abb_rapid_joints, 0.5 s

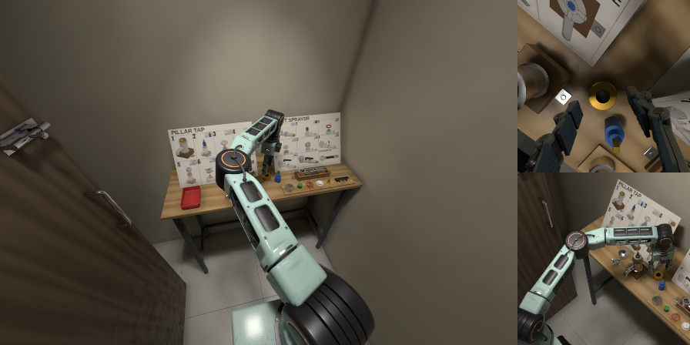R joints -25 80 -84 65 -95 -87 -97, 684 -67 83, 10 5 -99, 83 -55 5, 64. Torso joints 370. Base. Camera 2 118 673, 73 -15 -67, -20 -98 0
MoveAbsJ [-24.6,80.3,-84.2,65.2,-95.3,-86.6,-97.1], vmax, fine, tool0;
g_MoveTo 64.4;
Set_torso [369.8];
Set_base [0.0,0.0,0.0];

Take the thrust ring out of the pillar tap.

MoveAbsJ [-33.7,70.5,-87.6,84.8,-89.1,-83.1,-92.8], vmax, fine, tool0;
g_MoveTo 61.4;
Set_torso [368.6];
Set_base [0.1,0.1,0.0];
